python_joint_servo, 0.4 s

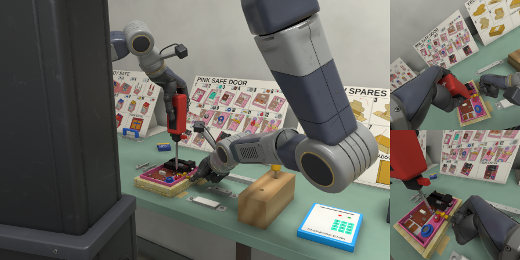R joints 64 23 -109 77 10 -18 71, 475 -9 28, 9 66 -74, 99 -14 0, 0, tips 21 44 81, 17 47 124, 6 44 75, -10 40 66, -22 39 60. L joints 36 48 -82 107 26 -78 47, 472 39 218, -2 -7 -100, -96 26 0, 36, tips 15 -21 124, 22 -72 126, 4 -72 126, -12 -61 120, -28 -84 110. Torso joints 706. Base. Camera -414 -250 428, 93 25 -27, 26 -97 -1
right.servo_j([1.114, 0.397, -1.895, 1.348, 0.175, -0.311, 1.243])
right.gripper.move(0.000)
right.move_thumb(0.021, 0.044, 0.081)
right.move_index(0.017, 0.047, 0.124)
right.move_middle(0.006, 0.044, 0.075)
right.move_ring(-0.010, 0.040, 0.066)
right.move_little(-0.022, 0.039, 0.060)
left.servo_j([0.625, 0.843, -1.435, 1.869, 0.459, -1.363, 0.825])
left.gripper.move(0.036)
left.move_thumb(0.015, -0.021, 0.124)
left.move_index(0.022, -0.072, 0.126)
left.move_middle(0.004, -0.072, 0.126)
left.move_ring(-0.012, -0.061, 0.120)
left.move_little(-0.028, -0.084, 0.110)
torso.move(0.706)
base.move(0.000, 0.000, 0.000)

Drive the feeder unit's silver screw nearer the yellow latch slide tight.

right.servo_j([1.115, 0.398, -1.896, 1.350, 0.175, -0.312, 1.243])
right.move_index(0.017, 0.049, 0.125)
right.move_middle(0.006, 0.044, 0.074)
right.move_little(-0.023, 0.039, 0.061)
left.servo_j([0.594, 0.973, -1.376, 1.754, 0.764, -1.224, 0.496])
left.gripper.move(0.021)
left.move_thumb(0.018, -0.064, 0.107)
left.move_index(0.020, -0.047, 0.118)
left.move_middle(0.005, -0.057, 0.121)
left.move_ring(-0.011, -0.056, 0.118)
